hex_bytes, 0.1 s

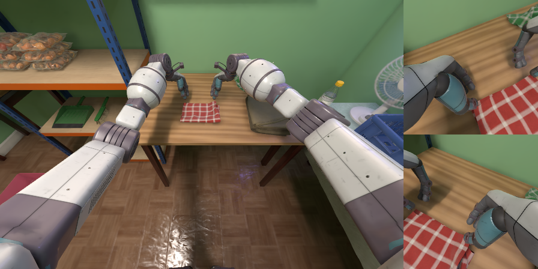R 77 556 754, -29 92 -27, -11 25 96, 22, tips 21 37 153, 29 79 154, 6 80 155. L -104 559 759, 29 92 -26, -10 -24 -97, 22, tips 21 -37 153, 30 -79 154, 6 -79 154. Base. Head 0 52. Camera 1384, 0 78 62, 100 0 0

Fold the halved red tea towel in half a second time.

7FF7E478377E7E57D3CF380080080080080080080080080080481877A8877EA829D03800800800800800800800800800800800800800800
